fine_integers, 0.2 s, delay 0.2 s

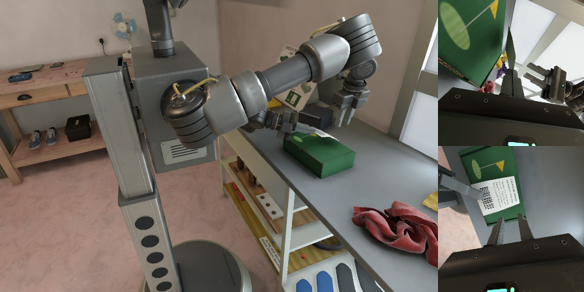R 616 -80 186, -2 14 -99, 99 11 -1, 28. L 539 -21 137, 82 -54 -20, 25 3 97, 0. Base. Camera -10 -798 654, 20 83 -53, 96 -28 -7
61624,-7974,18574,-20169,-22627,-1328,2792,53935,-2132,13698,15170,9875,5939,6,0,0,0

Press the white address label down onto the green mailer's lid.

61598,-7832,18449,-20169,-22625,-1331,2792,53754,-2096,12680,15170,9870,5941,14,1,0,3
